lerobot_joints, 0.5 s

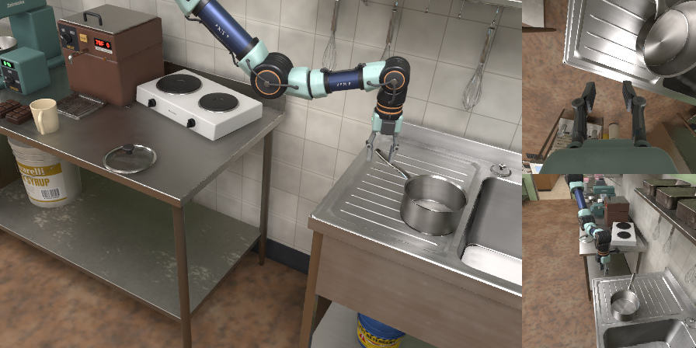R joints 36 41 65 0 -105 -98, 460 -329 219, 2 -1 -100, 89 -46 2, 45. Torso joints 500. Base. Camera -264 -1281 932, 31 77 -56, 94 -35 4
{"j1.pos": 35.8, "j2.pos": 40.7, "j3.pos": 65.3, "j4.pos": 0.3, "j5.pos": -104.9, "j6.pos": -98.2, "grip.pos": 47, "t1.pos": 500.3, "forward.pos": 0.0, "left.pos": 0.0, "turn_left.pos": 0.0}

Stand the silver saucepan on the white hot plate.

{"j1.pos": 35.8, "j2.pos": 40.7, "j3.pos": 65.4, "j4.pos": 0.1, "j5.pos": -105.0, "j6.pos": -98.2, "grip.pos": 47, "t1.pos": 500.3, "forward.pos": 104.3, "left.pos": 22.1, "turn_left.pos": -6.7}
